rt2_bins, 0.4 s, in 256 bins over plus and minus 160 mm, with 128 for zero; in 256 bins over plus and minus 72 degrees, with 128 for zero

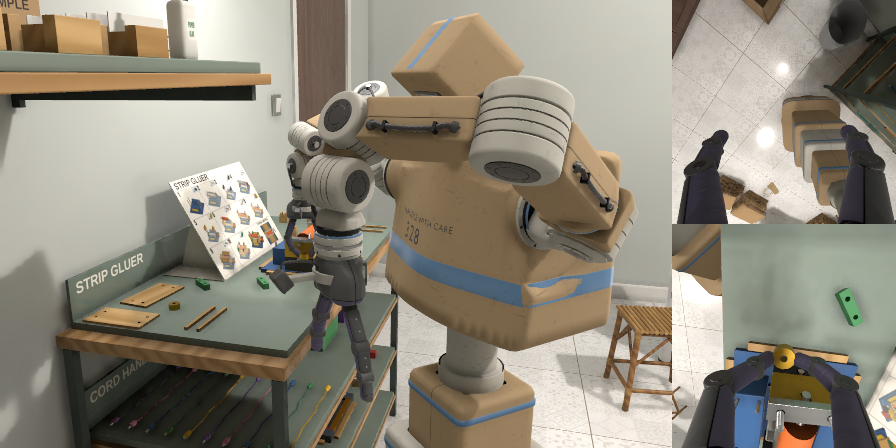R 124 -562 899, 0 -1 -100, 81 -59 0, 19, tips 0 -18 145, 0 17 145. L 391 220 995, 0 0 -100, 0 -100 0, 126, tips 0 75 146, 0 -74 147. Base. Camera 689 853 1354, -41 -88 -24, -91 42 -1

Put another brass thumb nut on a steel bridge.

0 126 126 167 128 128 162 247 128 128 128 128 128 128 128 128 128 128 128 128 0 128 128 128 128 128 128 128 128 128
